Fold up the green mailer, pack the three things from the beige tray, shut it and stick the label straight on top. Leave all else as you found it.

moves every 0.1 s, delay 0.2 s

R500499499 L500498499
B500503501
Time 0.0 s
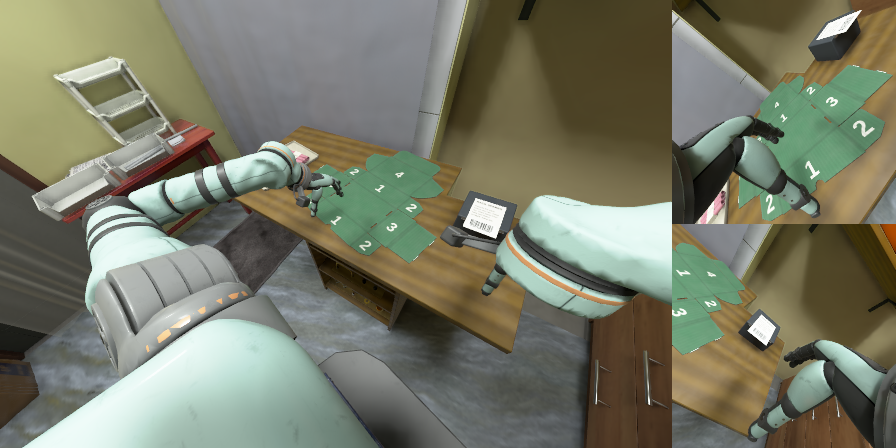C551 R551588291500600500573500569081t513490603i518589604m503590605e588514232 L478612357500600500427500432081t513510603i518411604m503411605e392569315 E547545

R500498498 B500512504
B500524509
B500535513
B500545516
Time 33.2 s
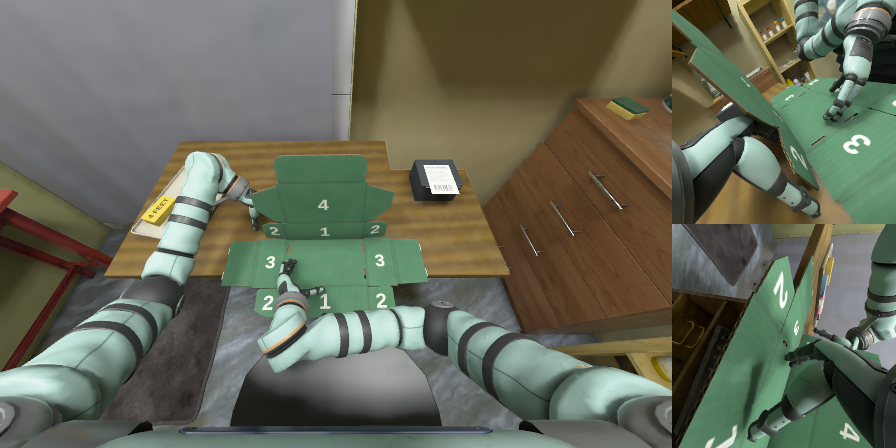C558 R479639298550567555424504564081t513489603i518590604m504590606e547619265 L456632331516595473401517500081t513511603i518411604m503410605e414609276 E500548

hold
Ri519500497 L499499500
Ri519500497 L498500500
Ri519500497
Ri519500497 L499499500
Ri519501497
Ri519501497
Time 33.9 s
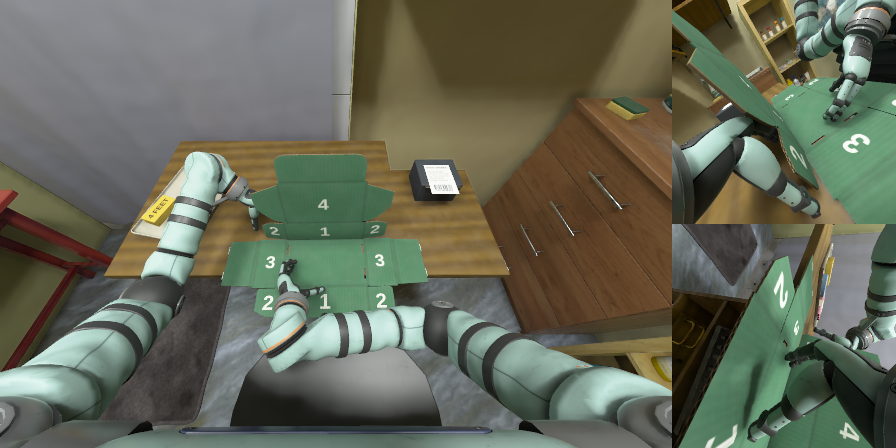C558 R479639298550567555424504564081t513489603i518591604m504590606e547619265 L455632331516595473401517500081t513511603i518411604m503410605e414609276 E500548

Ri519501497
R500507500i519501497
Ri519501497
Ri519501497
Ri519501497
Ri519501497
Ri519501497
Ri519501497
Ri519501497
Ri519501497
Ri519502497
hold
Ri519502497
Ri519502497
Ri519502497
Ri519502497
hold
hold
hold
hold
hold
Ri519502496
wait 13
L500499499501500500500
L500495490506500502500
L500491480511501505500e494513479
L500492476514502507500e496515475
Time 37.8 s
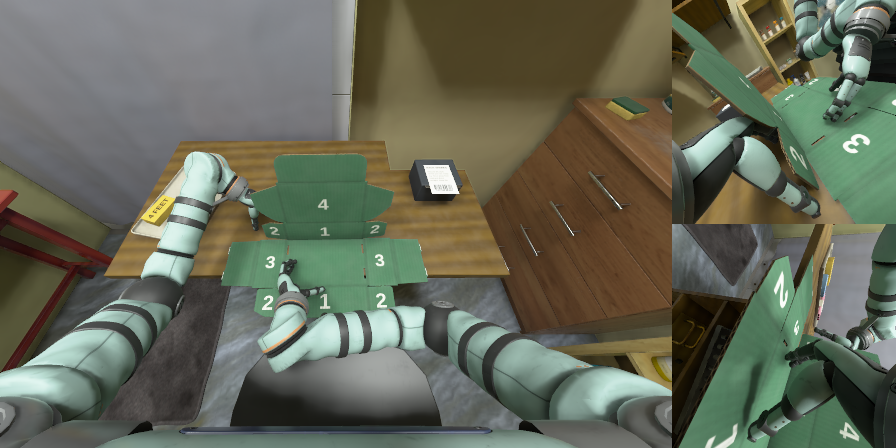C558 R479639298550567555423504564081t513489603i518591603m504590606e547619265 L455632330515595475401516500081t513511603i518411604m503410605e413609276 E500548

L501496477515502506500e499515474
L501501478515502505500e503516472
Ri519502497 L500505479515502506500e508517470
L500507481513502505500i502499500e511516471
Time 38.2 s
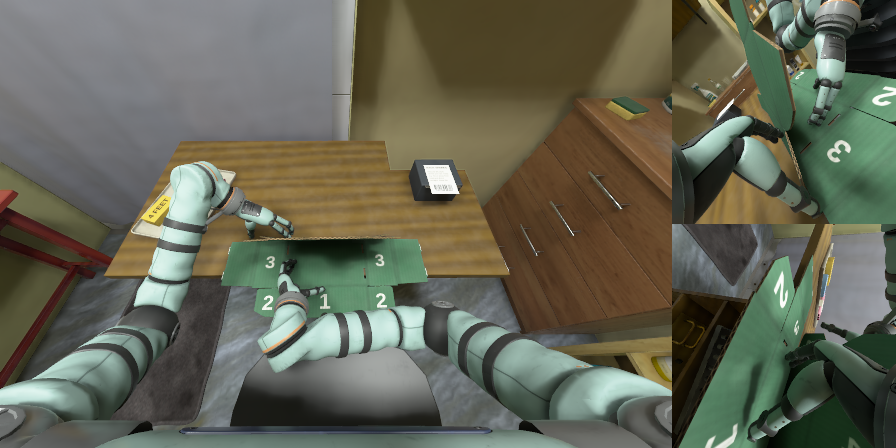C558 R479639298550567555424504564081t513489603i518591603m504590606e547619265 L456630321506600497400506504081t513511603i517411604m503410605e412615265 E500548

L500508485510501504500
L500511490506501502500i503500500
L500514493i506500500
L501513496i509500501
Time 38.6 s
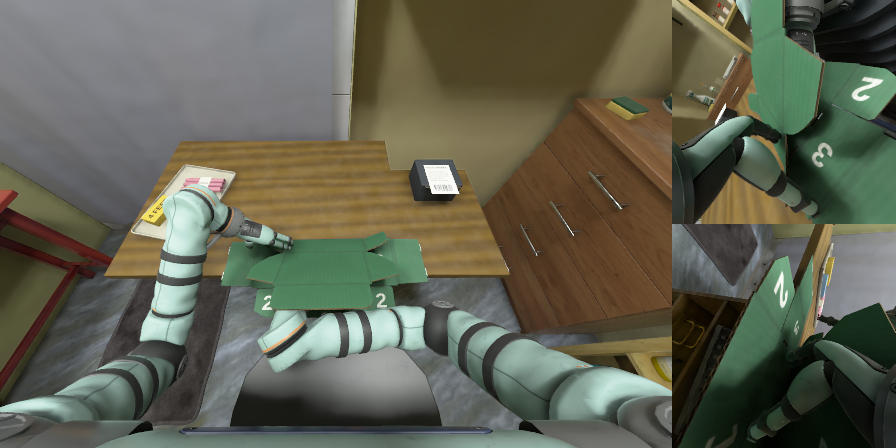C558 R479639298550567555424504564081t513489603i518591603m504590606e547619265 L455632315500599516400499505081t513511603i512411604m503410605e416622252 E500548

L501511498i512500501
Li514501501
L501510498498502505500i515502502
Li516502502
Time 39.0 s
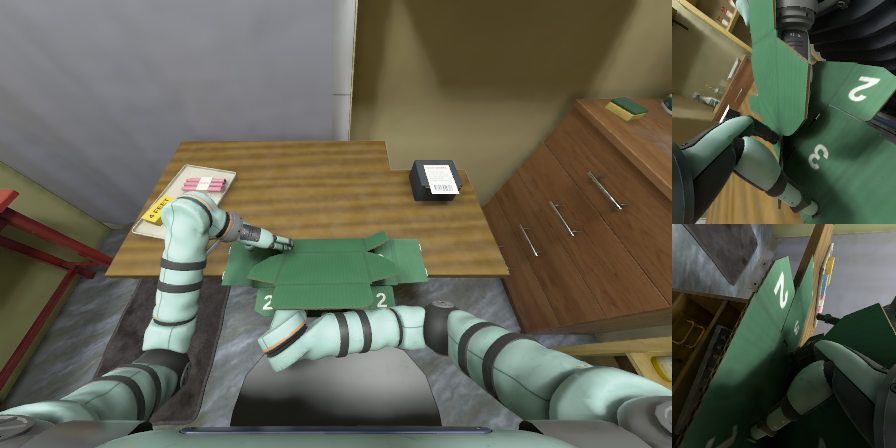C557 R479640298550567555424504564081t513489603i518591604m504590606e547619266 L455633314503598517400502505081t513511603i509410603m501409605e418624249 E500548

Li518502502m502501501
Li519503502
Ri519503496 L502511498i519504502
Ri519503496 L502512498i520505502
Ri519503496 Li521506502
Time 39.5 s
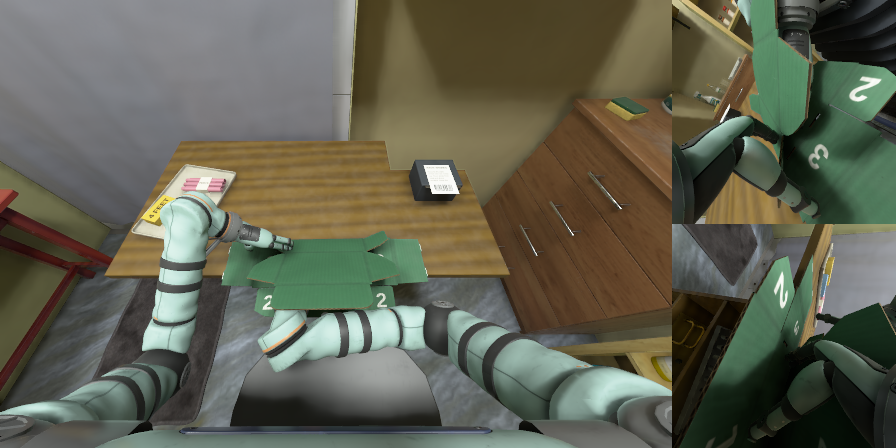C558 R479639298550567555424504564081t513489603i518591604m504590606e547619265 L455633314503599517400503504081t513511603i510409603m501409605e418624249 E500548

Ri519503496 Li522507503
Ri519503496 Li523509503
Ri519503496 Li523510503
Ri519503496 Li524510503
Ri519503496 Li525511503
Ri519503496 Li525512503
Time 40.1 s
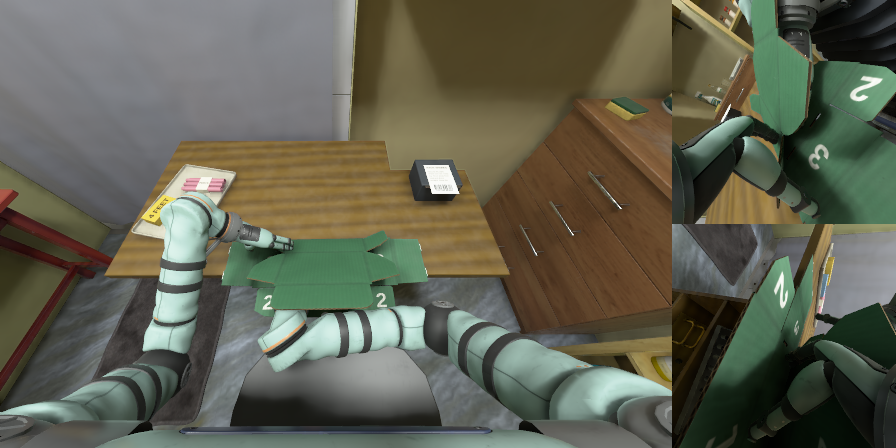C558 R479640298550567555424504564081t513489603i518591603m504590606e547619265 L455634314504598517400504504081t513511603i510408602m501409605e418624249 E500548

Ri519503496 Li525512504
Ri519503496 Li525513504
Ri519503496
Ri519503496 Li524514504
Ri519503496
Ri519503496
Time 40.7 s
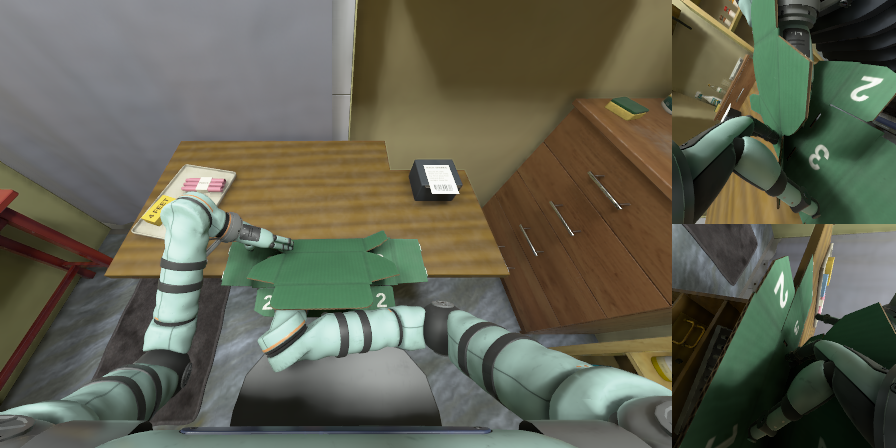C558 R479639298550567555424504564081t513489603i518591603m504590606e547619265 L456634314504599517400504504081t513511603i510409603m501410605e418624249 E500548

Ri519502496 Li524514504
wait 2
Li524514504
Ri519502496
Ri519502496 Li524515504
Ri519502496
Ri519502496 Li523515504
Ri518502496
hold
Ri518502497 Li523515504
Ri517498499
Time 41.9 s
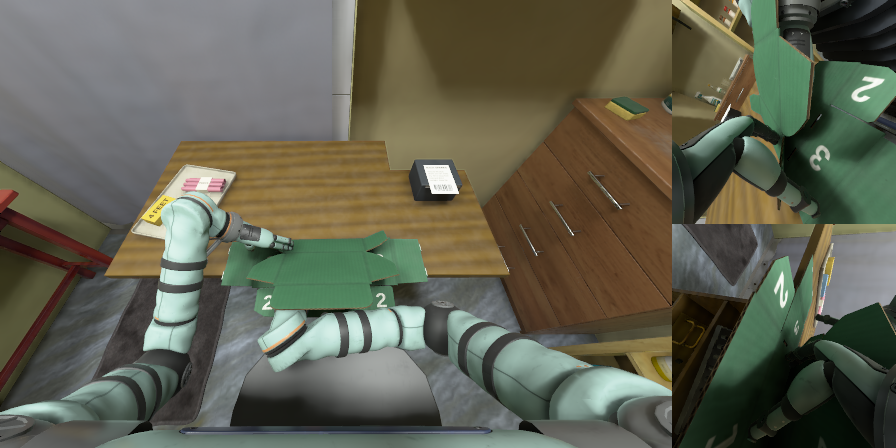C557 R479639298550567555424504564081t513489603i518592603m504590606e547619265 L456633314504598517400503504081t513511603i510410603m501411606e418624249 E500548

Ri517497501 Li523516504
Ri517496501
Ri517495501
Ri517496501
hold
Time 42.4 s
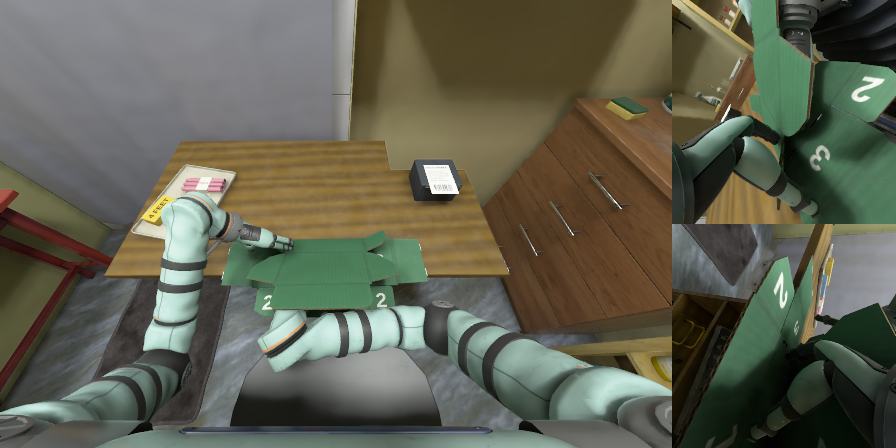C558 R479639298550567555423504564081t513489603i518592602m504590606e547619266 L456633314504598517400503504081t513511603i510410603m501411606e418624249 E500548

Li523517504
Ri517496500
Li522517504
Ri516495500
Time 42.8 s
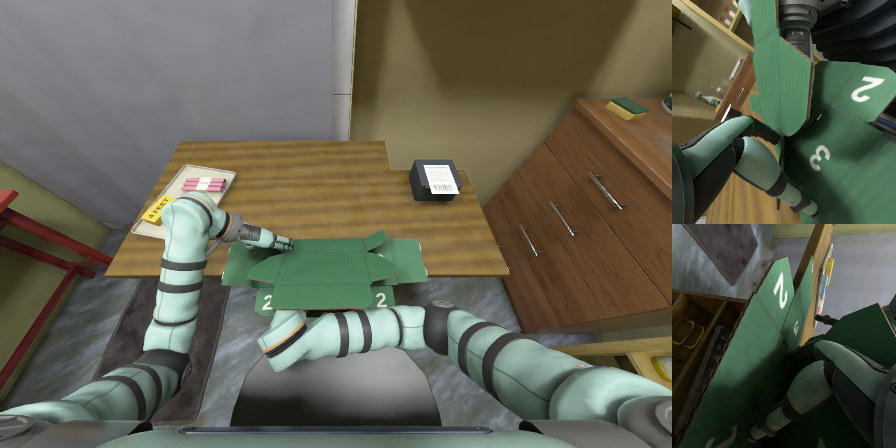C558 R479639298550567555423504564081t513489603i518591603m504590606e547619266 L456633314504598517400504504081t513511603i510410603m501411606e418624249 E500548

Ri516494501 Li522518504
hold
Li522518505
Ri516493501 Li522519505
Ri515493501 Li521519505m502500500
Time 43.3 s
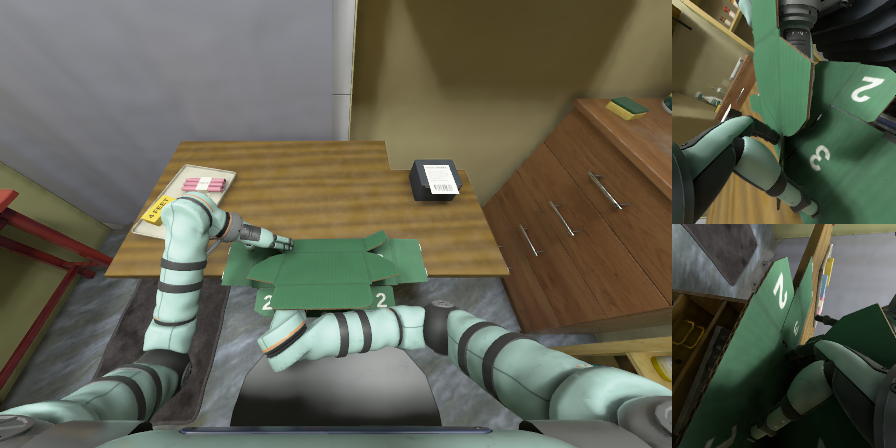C558 R479639298550567555423504564081t513489603i518591603m504590606e547619266 L456633314504598517400504504081t513511603i510410603m501411606e418624249 E500548

Ri515492501
hold
Ri514490502
Ri514488503
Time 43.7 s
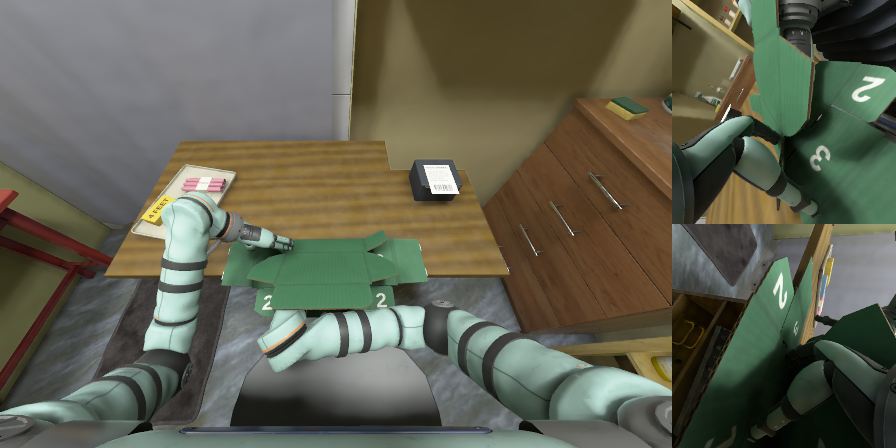C558 R478639298549567555423504564081t513489603i518591603m504590606e547619266 L456633314504599517400504504081t513511603i510411603m502411606e418624249 E500548

Ri513486503
Ri513484504
Ri512483504
Ri512482504
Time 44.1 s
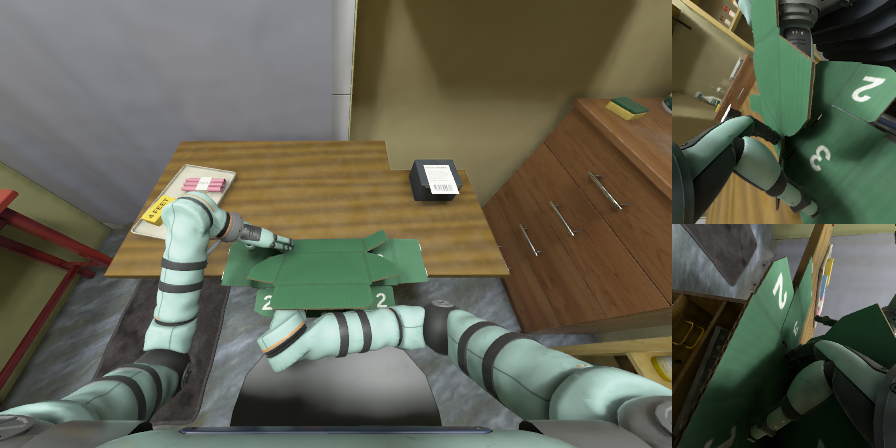C558 R478639298549567555423504564081t513489603i518591603m504590606e547619266 L456633314504599517400503504081t513511603i511411603m502411606e418624249 E500548

hold
hold
Li520519504
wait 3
Ri511483503
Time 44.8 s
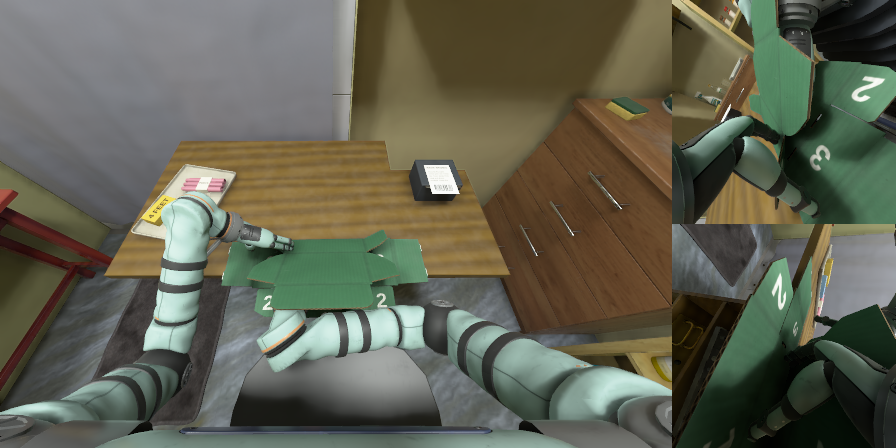C558 R478639298549567556423504564081t513489603i518589604m504590606e547619266 L456633314504598517400504504081t513511603i511410603m502410606e418624249 E500548

hold
hold
hold
Li520521504
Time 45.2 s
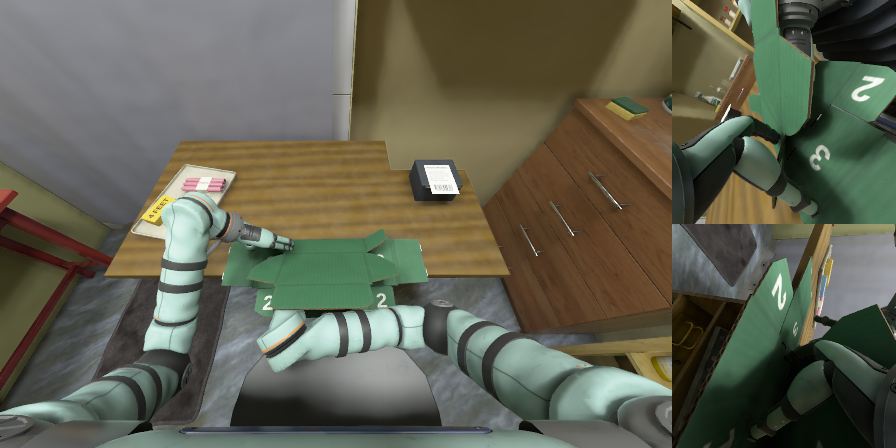C558 R478639298549567556423503564081t513489603i518589604m504590606e547619265 L456634314504599517400504504081t513511603i511410603m502410606e418624248 E500548

hold
hold
Li519521505
hold
hold
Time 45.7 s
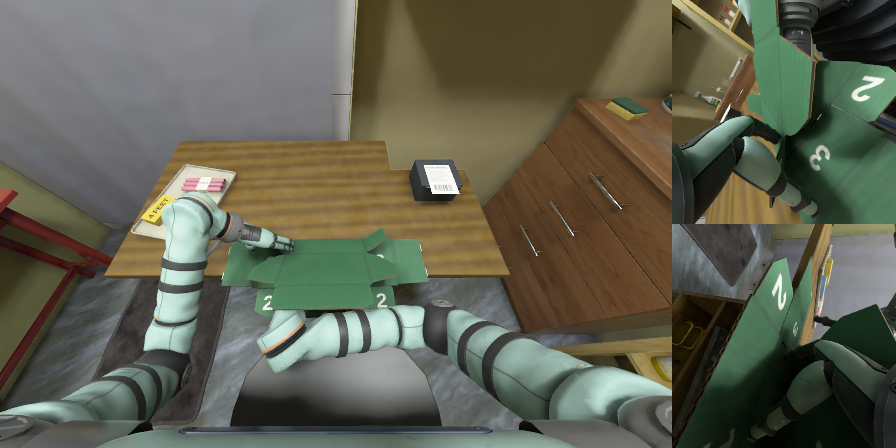C558 R478639298549567556423503564081t513489603i518589604m504590606e547619265 L456634314504599517400503504081t513511603i511410603m502410606e418624248 E500548

hold
L499508499497503505500
L498499506491503503500
L497491513486503501500
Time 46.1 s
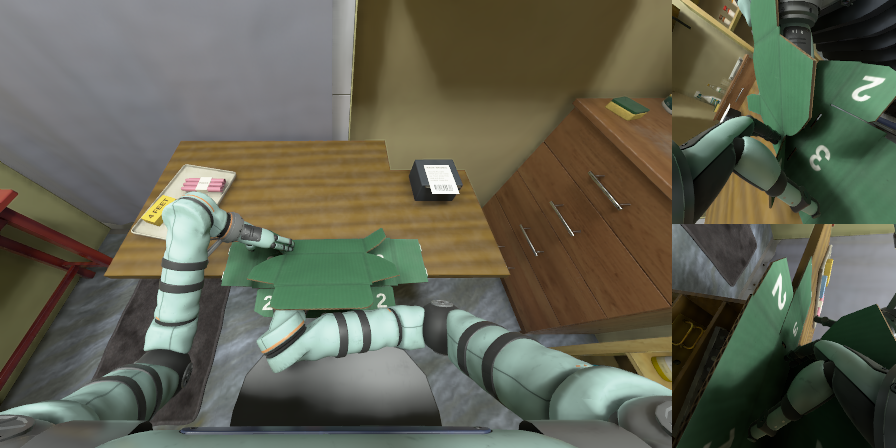C558 R478639298549567556423503564081t513489603i518589604m504590606e547619265 L456634314504599517400503504081t513511603i512412604m502411606e418624248 E500548

L497491520484503499500e485479540
L497494525484501497500i505509500e493479539
L498497525484500495500i501500499e497480535
L499500521486499495500i500494499e501483527
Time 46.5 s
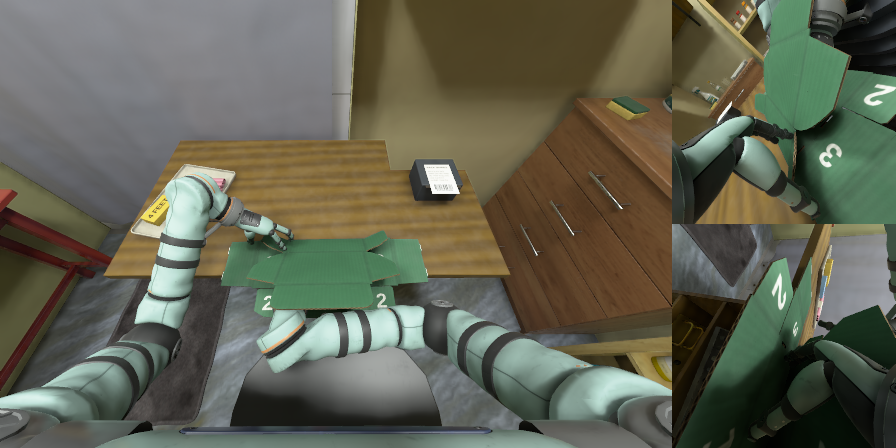C558 R478639298549567556423504564081t513489603i518589604m504590606e547619265 L456630319507600499400507504079t513511603i529427608m503411606e413618260 E500548

L500502515492499497500i499489498e504490518
L500502510496500499500i495484497e505495511
L500503507495500498500i494484496e505495509
L500504507495499497500i493487497e504494508
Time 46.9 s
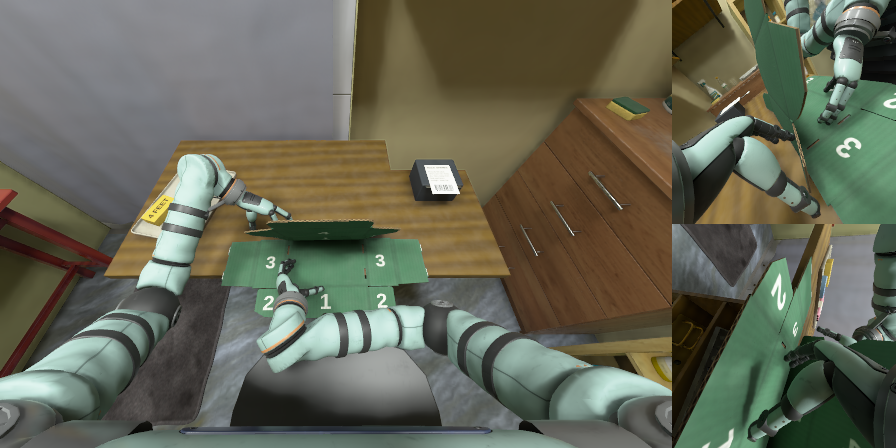C558 R478639298549567556423504564081t513489603i518589604m504590606e547619265 L456630328514597479401514501079t513511603i529428608m503411606e413611272 E500548

L501503506497499498500i495492497e504496506
L501502504i495495498
L501501502
hold
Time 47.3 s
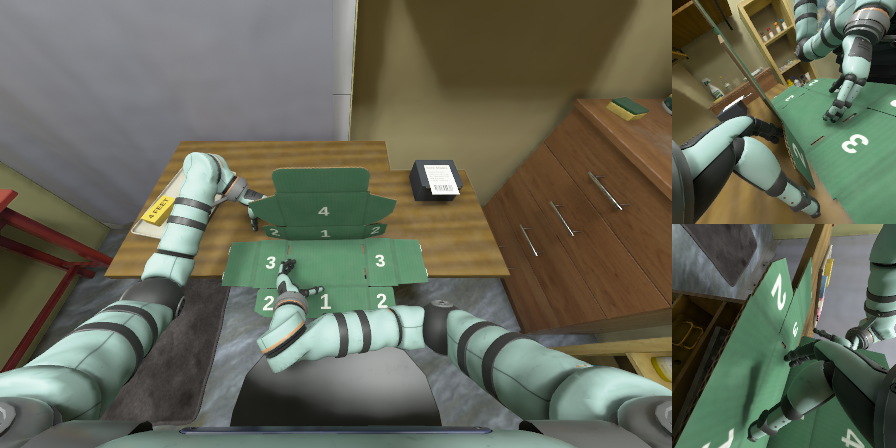C558 R478639298549567556423504564081t513489603i518589604m504590606e547619265 L456632331517595473402518500081t513511603i521413605m503411606e415609276 E500548

hold
Li500497499
hold
hold
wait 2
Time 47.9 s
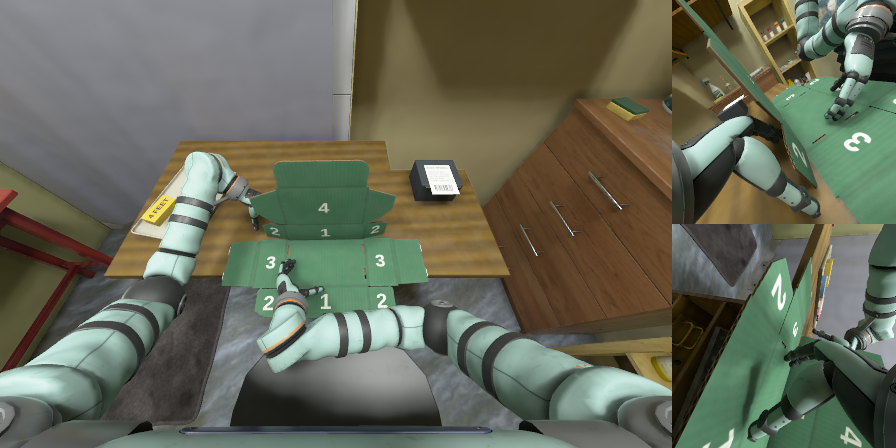C558 R478639298549567556423504564081t513489603i518589604m504590606e547619265 L456633331517595473402517500081t513511603i518413605m503411606e415609276 E500548

hold
hold
hold
hold
Ri510484503
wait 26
L486501498503495501500
L471502496507489501500
L467504495509487501500
L470506493509487501500e496515472
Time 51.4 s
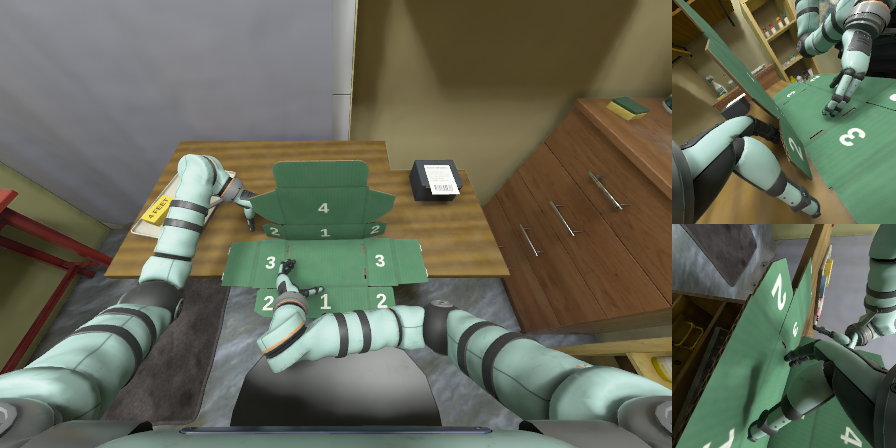C558 R478639298549567556423504564081t513489603i518589604m504590606e547619265 L451633331518596477402517495081t513511603i518412605m503411606e413610274 E500548

L482504481507487504500e499518465
L495500467504487506500e498519457
L508497462503488506500e503518455
L518497463503488506500e512517459
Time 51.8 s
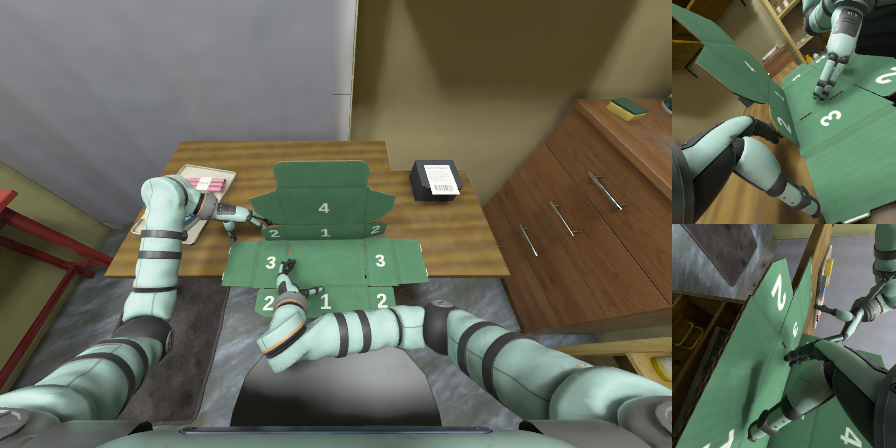C558 R478639298549567556423504564081t513489603i518589604m504590606e548619265 L441635325517598493404515476081t513511603i517412605m503411606e410617260 E500548

L528498471503488506500i501498499e522515466
L534499480503488506500e527512475
L539502489502493504500i507492498e520507487
L541505499501498503500i508489497e513504500
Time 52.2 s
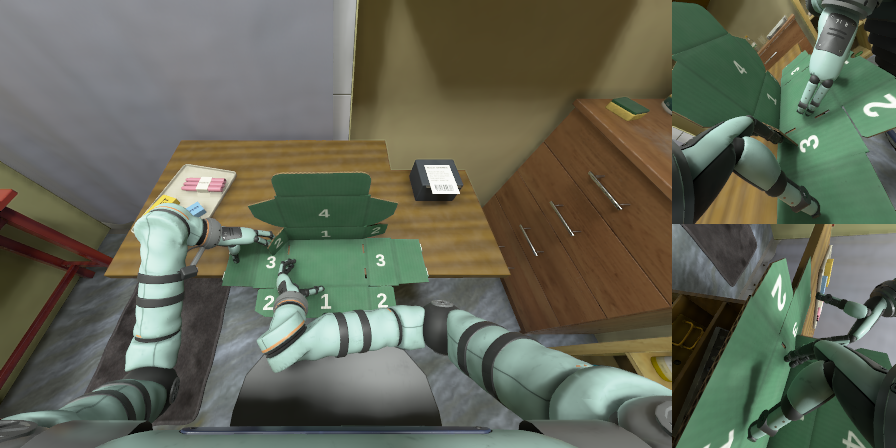C558 R479639298549567556423504564081t513489603i518588604m504590606e548619265 L448634312507600501410507457081t513511603i509420606m502411606e415625242 E500548

Ri511485503 L534506512m503496499e504499515
L525506520i500499500e501497522
L513503515m501497499
L504500505500500500500m500497499
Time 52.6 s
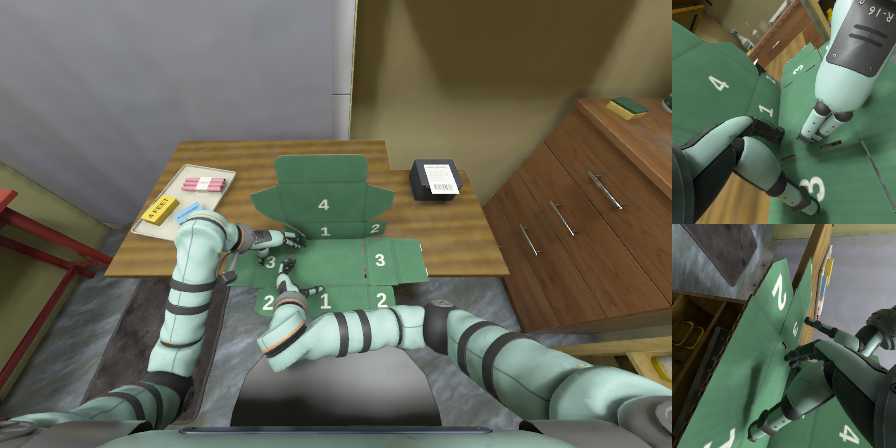C558 R478639298549567556423504564081t513489603i518589604m504590606e547619266 L463637313504600503412505453081t513511603i519410604m504412606e421626240 E500548

hold
hold
Ri511484503
Lm499499500
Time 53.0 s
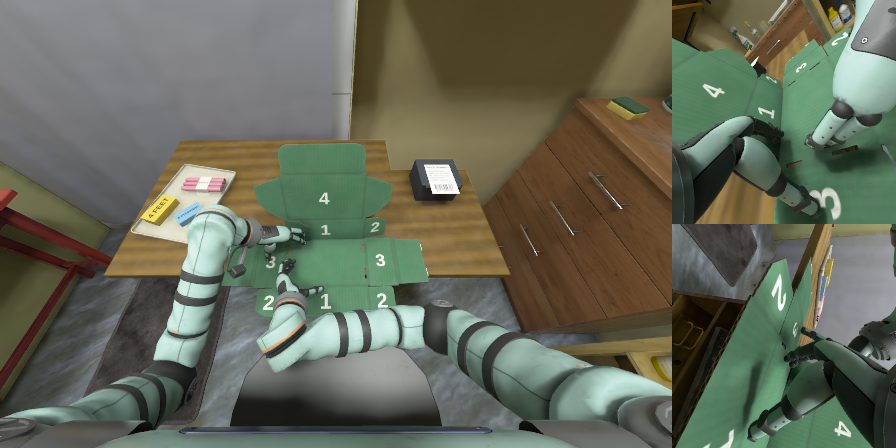C558 R478639298549567556423504564081t513489603i517588604m504590606e547619265 L465637316504600503412505453081t513511603i518410604m505409605e422626244 E500548

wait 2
Lm499500500
L499498499
L491494490m498500500
L481491481m499501500
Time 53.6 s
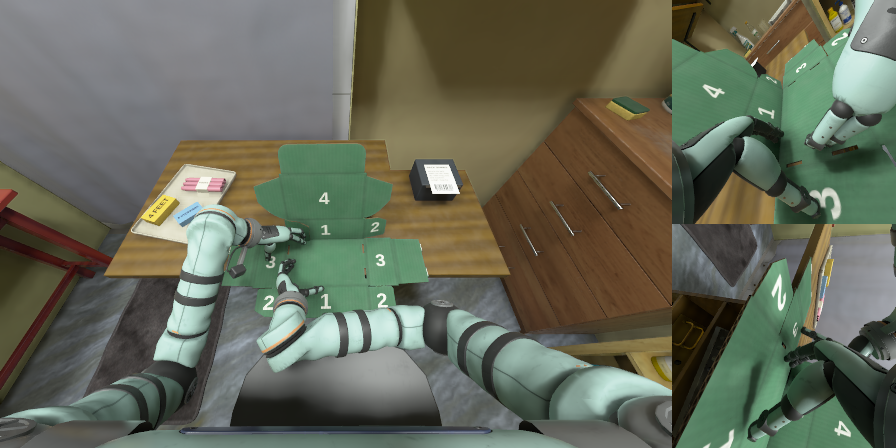C558 R478639298549567556423504564081t513489603i517588604m504590606e547619265 L465637316504600503412505453081t513511603i518410604m504409605e422626244 E500548

L473492483m499501500
L469494492499501499500e479494491
Ri512484503 L472500507496506497500m500501500e481492507
L478505520494510494500m501500500
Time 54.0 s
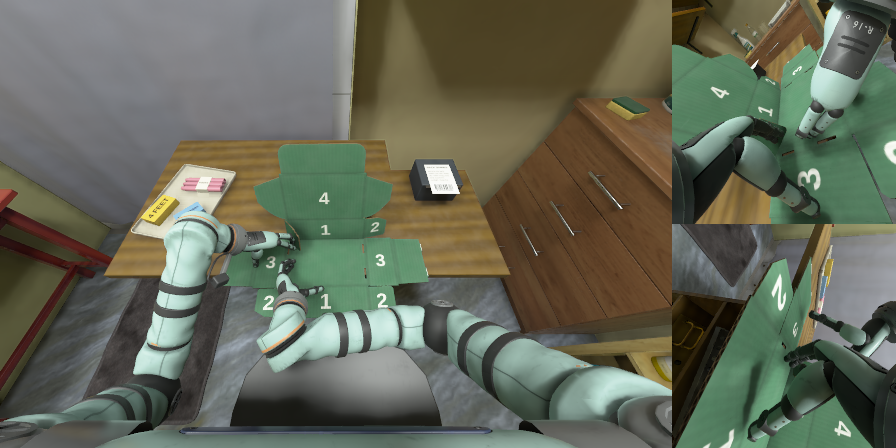C558 R478639298549567556423504564081t513489603i517588604m504590606e547619265 L457634310504600503412505453081t513511603i518410604m503410605e415625239 E500548

L483506526493512493500
L488504527494513493500
L493502529494512492500
L498501531494512492500e502484543
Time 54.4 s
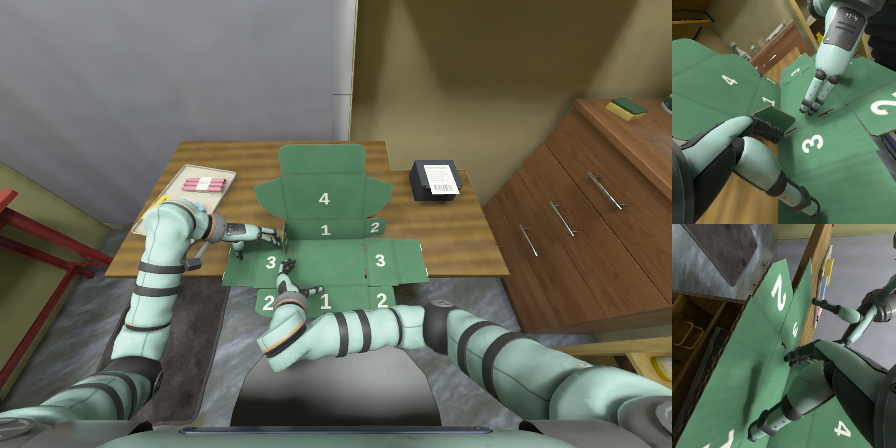C558 R478639298549567556423504564081t513489603i518588604m504590606e547619266 L447636317512599494407509465081t513511603i518410604m503410605e407620247 E500548

L500500529493512493500e506482543
L503499524492511494500
L506498517490509496500
L510498510488508498500
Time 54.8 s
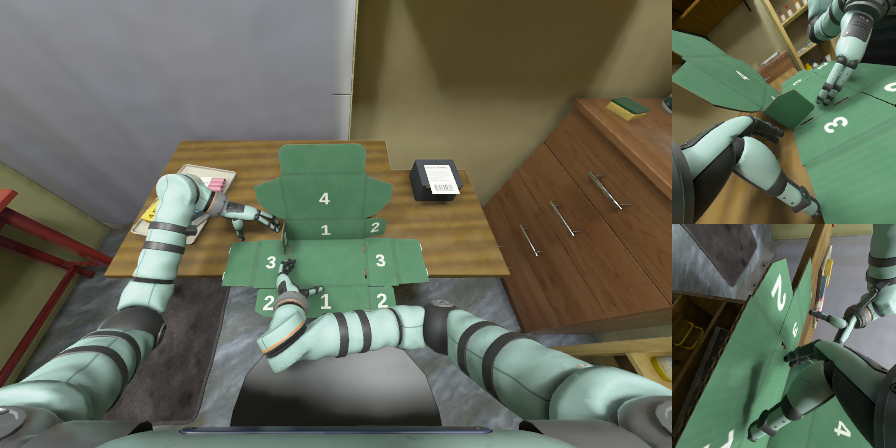C558 R478639298549567556423504564081t513489603i518588604m504590606e547619265 L445637329522596480403518482081t513511603i518410604m504410605e407613266 E500548

L514497505486507499500
L516496501487506499500
L513495497495504500500
L507494493503501501500
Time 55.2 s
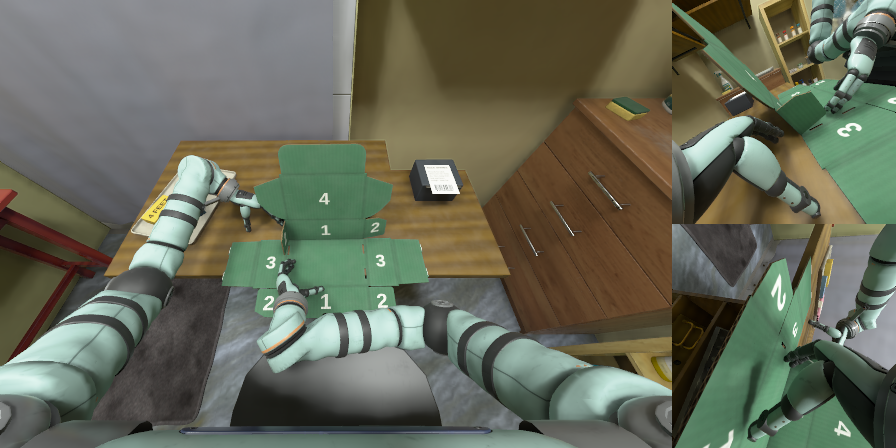C558 R478639298549567556423504564081t513489603i518588604m504590606e547619265 L450636334523589460403521491081t513511603i518410604m504410605e411604280 E500548

L504494491506500500500
L503494490506500500500
L503494491505500501500
L504494492505500500500
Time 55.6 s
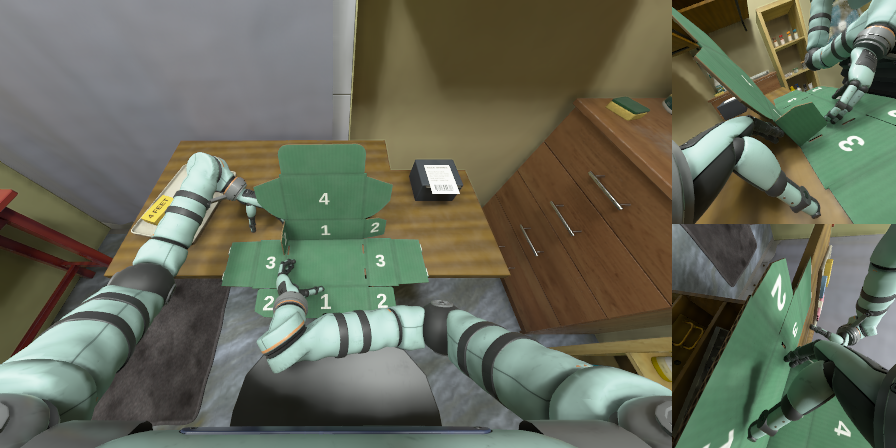C558 R478639298549567556423504564081t513489603i518588604m504590606e547619265 L453634331521589459402521495081t513511603i518411604m504410605e411604280 E500548

L503496495
L501499499
L498503506
L495506510
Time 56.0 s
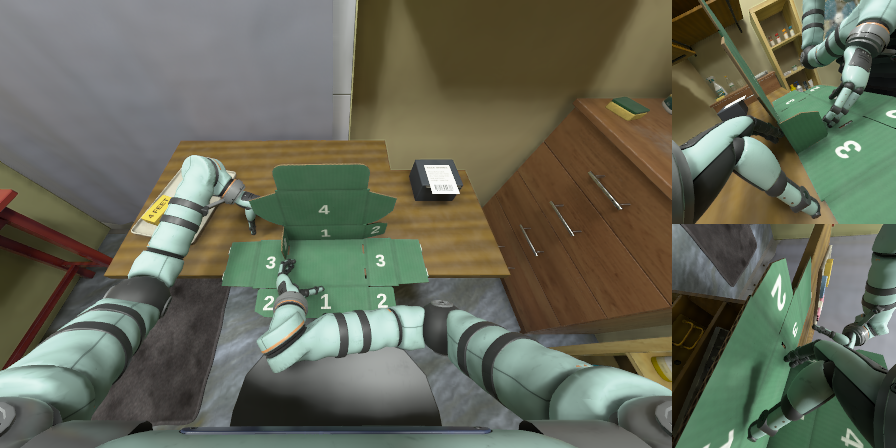C558 R478639298549567556423504564081t513489603i518588604m504590606e547619265 L454633328521591465402521496081t513511603i518411604m504410605e409607275 E500548

L497504507
L500500503
hold
hold
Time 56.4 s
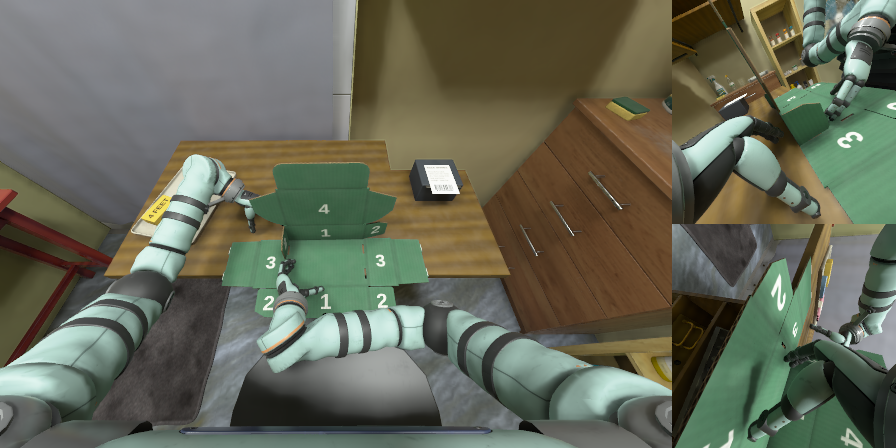C558 R478639298549567556423504564081t513489603i518588604m504590606e547619265 L453635331521591465402521496081t513511603i518411604m504410605e410606278 E500548

hold
hold
hold
L501499500
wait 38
R502501500 L481497500506498499500e493504491
R503494501496499496500 L463496497512496497500
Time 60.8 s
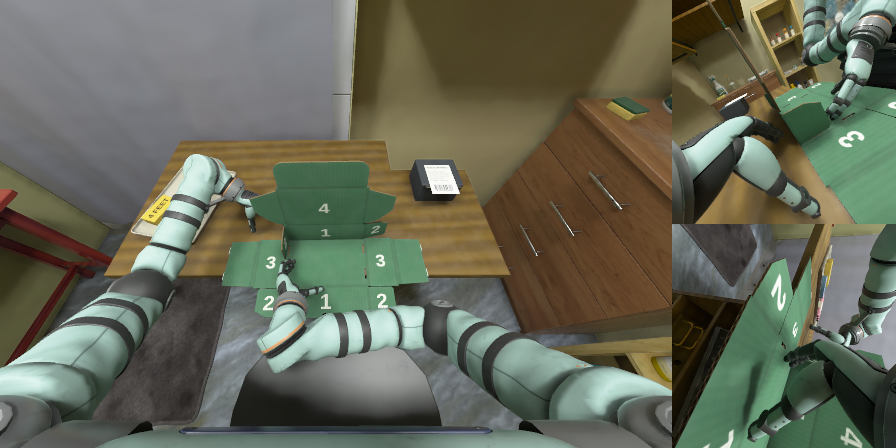C558 R478639298549567556423504564081t513489603i518588604m504590606e547619265 L453635332521591465402521496081t513511603i518411604m504410605e411606278 E500548

R506491502492495498500 L462496483514494496500
R511491503488491502500i506487502 L469495467514494496500
R513492504488490504500 L483495457514495497500e490522444
R512493506488490505500i497505500 L496496453513495496500e502524441
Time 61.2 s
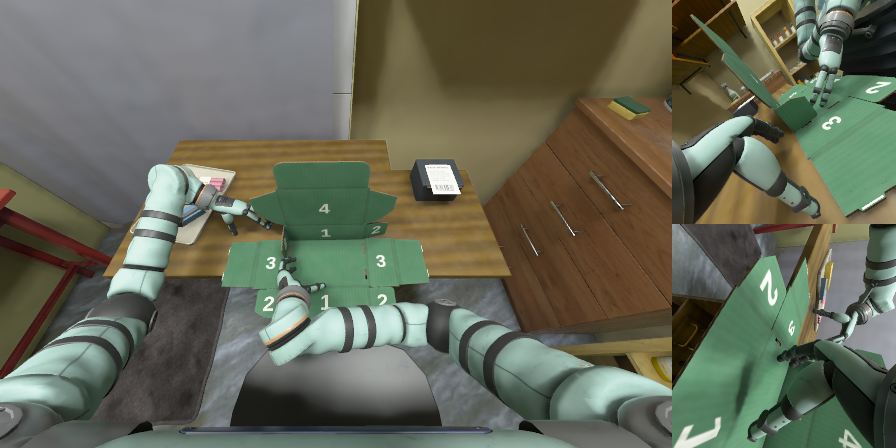C558 R480636298546571553420508559081t513489603i528577607m504590606e549618265 L439633327528595483404527493081t513511603i518411604m504410605e404609267 E500548

R509495509488489506500i492514498 L503497451513495495500e510522439
R506497510489489506500i491514497 L505499451513495496500e518519438
R505498511489490506500 L507500451513495496500e526516438
R505499511489490506500i495504498 L508501450513495495500e534511438
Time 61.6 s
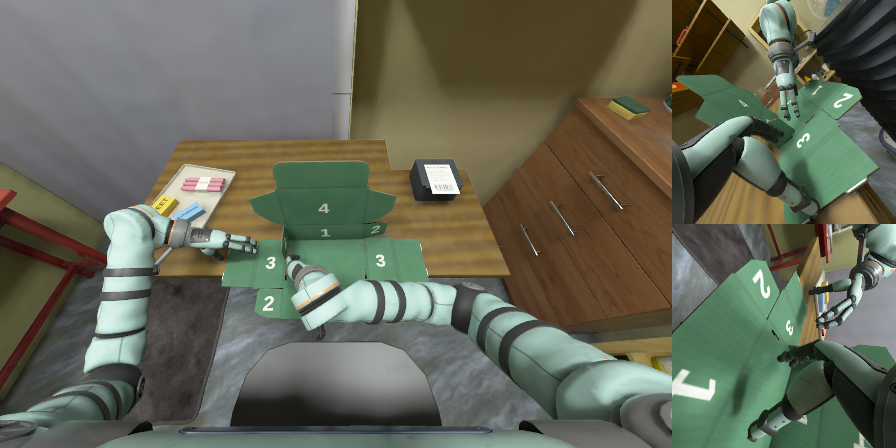C558 R483634302531583546410510543081t513489603i524583606m504590606e560615272 L436632308534594506406534492081t513511603i518411604m504410605e403619241 E500548

R505500512489489506500 L511502451513495495500e535504437
R505500514488489506500 L513504451513495496500e532494433
R505501515488490506500 L516508449513495496500e533484430
R504502515489490507500 L518511450513495495500e537476432
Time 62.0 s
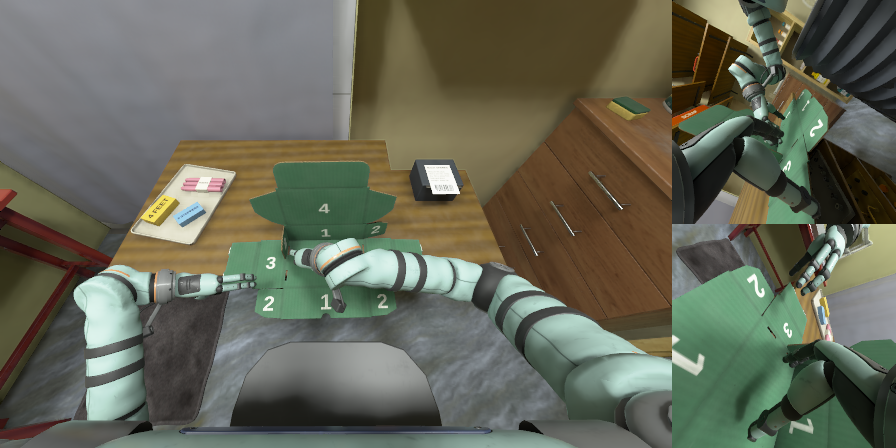C558 R485635307517592534404508526081t513489603i518586605m504590606e570607279 L440633287538588529409542491081t513511603i518411604m504410605e416624212 E500548

R503503516489490507500 L521514461511496495500e537475448
R503504517490490506500 L524519475509497497500e533480467
R502508511494494504500 L526528486505498498500e521487481
R500511503 L526536493e506494491
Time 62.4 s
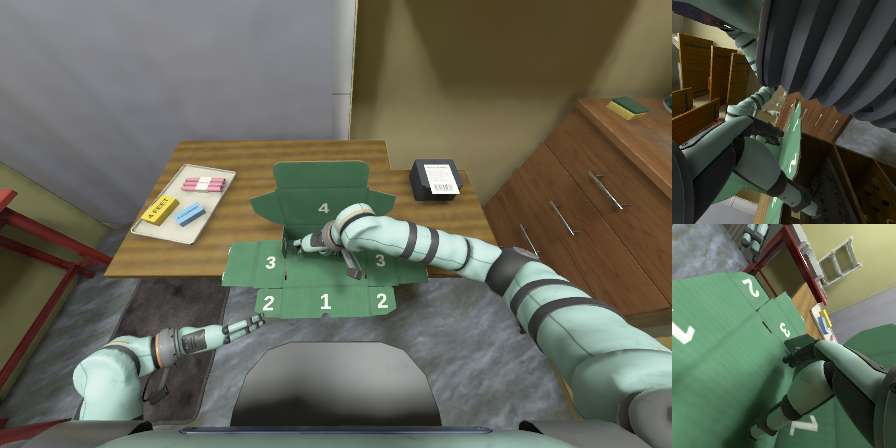C558 R486636314503598519400501510081t513489603i517585605m504590606e577601285 L447639269540578547413549493081t513511603i518411604m504410605e432615184 E500548

R499511499 L524539498e496499499
R500509498 L520536502e489503504
R501507498i501504499 L511518510e482506508
Ri501505498 L503498517e477507510
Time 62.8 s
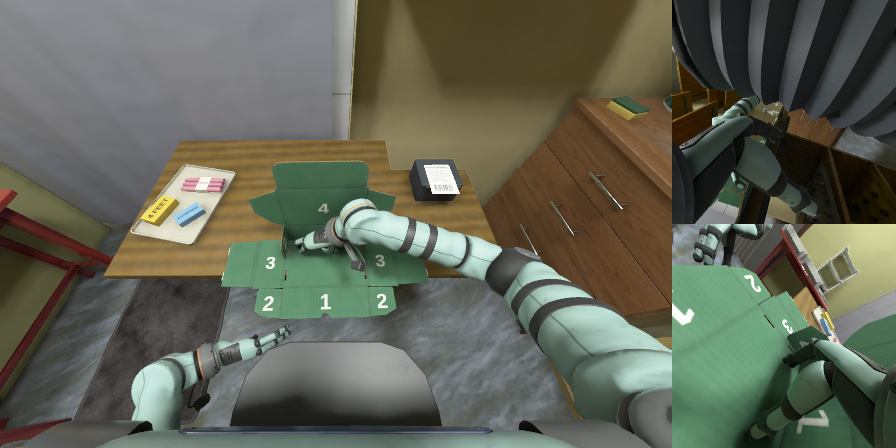C558 R485640316499599516400498506081t513489603i517585605m503589605e577601284 L458655267541576550414550493081t513511603i518411604m504410605e437612179 E500548

Ri501505498 L499482515e471501506
Ri502505498 L499471510500500501500e464495502
Rt502501500 L497465510497501504500e459495506
Rt502501501i502506498 L496463513493502506500
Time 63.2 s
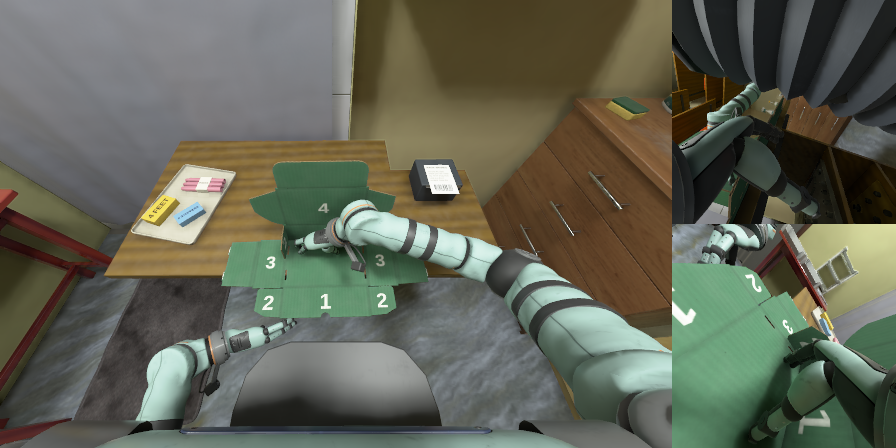C558 R485640316499599516400497507081t512489603i517587605m503589605e577601284 L460653273540577550413549493081t513511603i518411604m505410605e427614182 E500548

Rm502500500 L496465519490503508500
Rt504502501 L495469523489503509500m497499500
Rm503500501 L496474527490502509500m496499500
R501506500 L498480531490502508500e470506562
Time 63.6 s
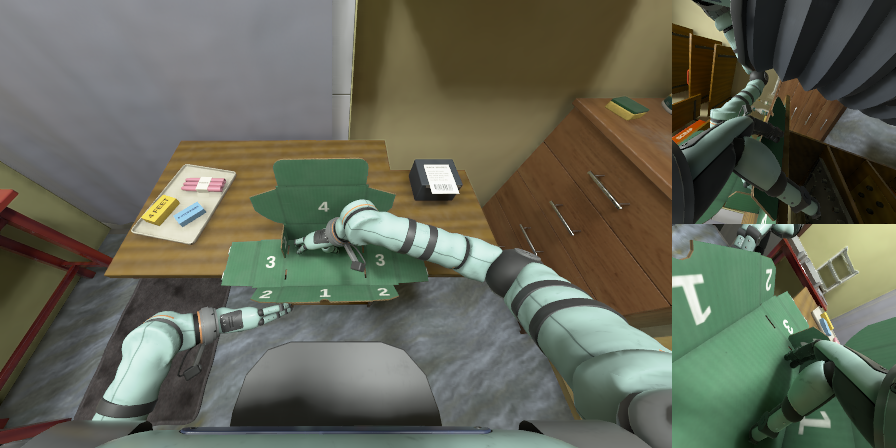C558 R485640316499599516400498507081t511489603i519592603m502589605e577601284 L459639279532586539408538493081t513511603i518411604m506411605e408613191 E500548

Ri499498501m503501501 L498487533490502508500m496499500e476503566
Rt504503501i499497501 L498493535490502509500m495499500e480498566
L498500534490502510500e487495561
L499506530491501509500m494500500
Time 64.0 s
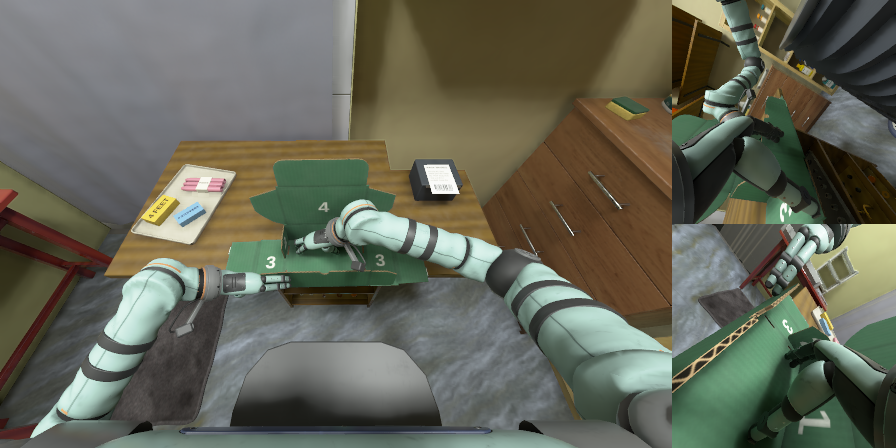C558 R485640316499599517400498507081t512488603i519591603m503589605e577601284 L457632292521595524403523493081t513511603i518411604m506410605e394615217 E500548

Rt504504501 L499509520495500506500
Ri499499501 L499511511498499503500m494500501
Rt504505501m503501501 L500513507m490502501
L500514506m489502502
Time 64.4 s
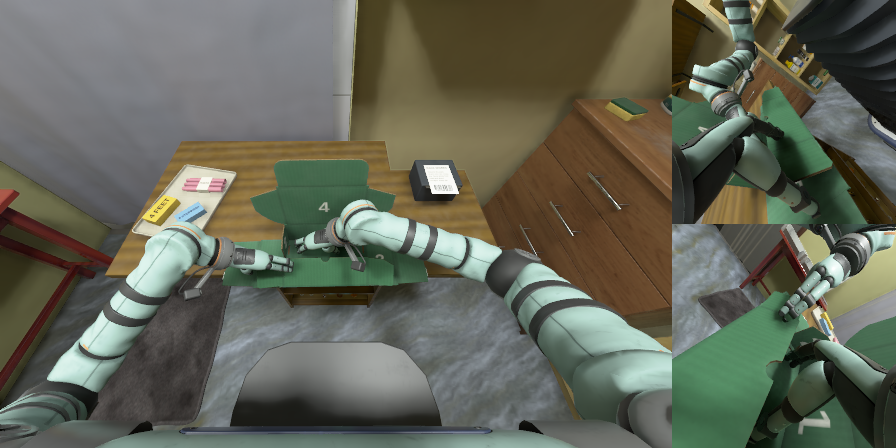C557 R486641317499599517400498507081t512489603i518590604m503590605e577601285 L457634301513598514401514495081t513511603i518410604m509409604e391613239 E500548

Rt505505501 Lm488503503
Rt505505501i501500500 Lm488504504
hold
Lm488505505
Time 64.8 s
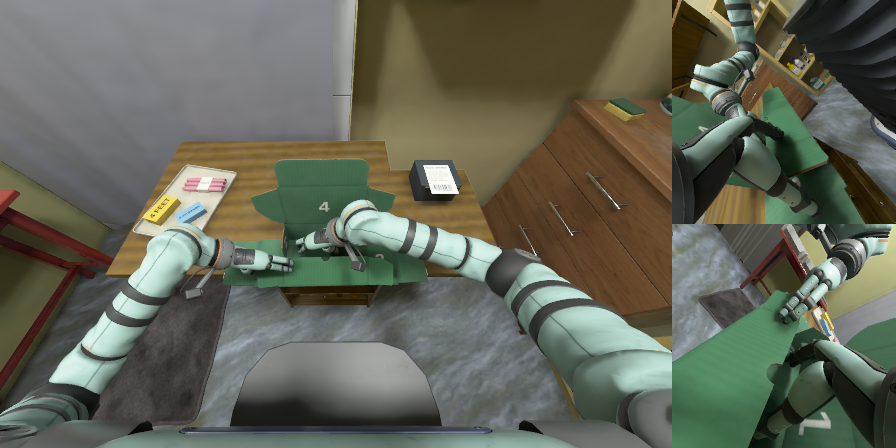C557 R486641317499599517400498507081t512490603i517588604m503591605e577601285 L457635302516598514401516495081t513511603i518410604m508408602e391613238 E500548

Rt505503500i501501500m503499501 Lm489505505
Lm489506505
Ri501501500m503498501 Lm488506504
Rt505503501
